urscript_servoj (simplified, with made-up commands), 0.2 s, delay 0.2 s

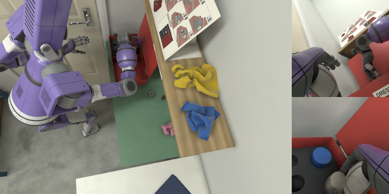R joints 83 12 -65 89 27 -80 50, 573 53 72, 0 0 -100, 97 23 0, 21, tips 15 20 124, 15 70 125, 7 44 63, -10 43 56. L joints -34 13 9 129 -5 38 19, 285 200 101, 90 -22 -37, -36 9 -93, 96, tips 15 12 123, 21 -106 124, 4 -106 125, -13 -107 122. Torso joints 418. Base. Camera 122 -566 1113, 28 24 -93, 82 -56 11
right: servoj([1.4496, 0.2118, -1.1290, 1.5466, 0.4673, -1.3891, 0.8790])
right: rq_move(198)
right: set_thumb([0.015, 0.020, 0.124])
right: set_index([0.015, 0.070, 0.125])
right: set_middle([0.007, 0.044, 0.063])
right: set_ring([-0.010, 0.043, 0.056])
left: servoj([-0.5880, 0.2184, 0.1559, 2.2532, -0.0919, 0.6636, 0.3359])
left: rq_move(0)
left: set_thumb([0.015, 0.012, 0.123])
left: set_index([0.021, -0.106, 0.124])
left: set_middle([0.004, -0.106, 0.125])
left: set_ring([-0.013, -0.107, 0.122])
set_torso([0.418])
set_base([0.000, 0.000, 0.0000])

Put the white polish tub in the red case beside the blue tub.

right: servoj([1.4359, 0.2095, -1.1351, 1.5348, 0.4541, -1.3702, 0.8806])
right: rq_move(237)
right: set_thumb([0.016, 0.035, 0.121])
right: set_index([0.017, 0.056, 0.122])
right: set_ring([-0.010, 0.042, 0.056])
set_base([0.000, 0.000, -0.0001])
